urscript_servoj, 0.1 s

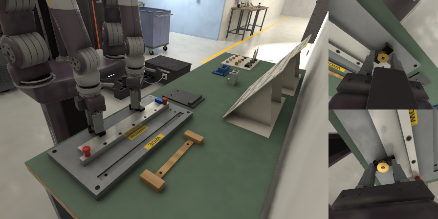R joints -11 5 34 124 -1 18 114, 311 -142 43, -1 0 -100, 98 -22 -1, 45. L joints -28 8 33 119 0 20 -120, 308 58 44, 0 0 -100, -53 85 0, 45. Torso joints 738. Base. Camera 798 -440 453, -48 69 -54, 80 60 5
servoj([-0.1885, 0.0890, 0.5920, 2.1558, -0.0094, 0.3106, 1.9896]) # right
rq_move(132) # right
servoj([-0.4881, 0.1450, 0.5716, 2.0702, -0.0071, 0.3556, -2.0870]) # left
rq_move(133) # left
set_torso([0.738])
set_base([0.000, 0.000, 0.0000])

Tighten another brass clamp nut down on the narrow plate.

servoj([-0.1920, 0.0564, 0.5660, 2.1702, -0.0087, 0.3551, 1.9923]) # right
rq_move(113) # right
servoj([-0.4873, 0.1144, 0.5505, 2.0835, -0.0056, 0.3944, -2.0808]) # left
rq_move(114) # left
set_base([0.000, 0.000, 0.0001])
